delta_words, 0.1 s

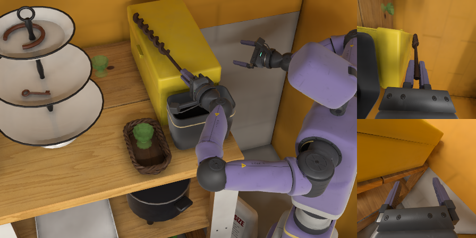R 228 1073 1355, -85 18 50, 34 -54 77, 68. L 27 938 1077, -54 6 84, -2 -100 5, 10. Camera 1200, 1 72 69, 100 -1 0

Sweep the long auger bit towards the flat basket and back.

R right 0 tipaway 0 L left 26 up 9 away 6 tipaway 1 ccw 2 close 10
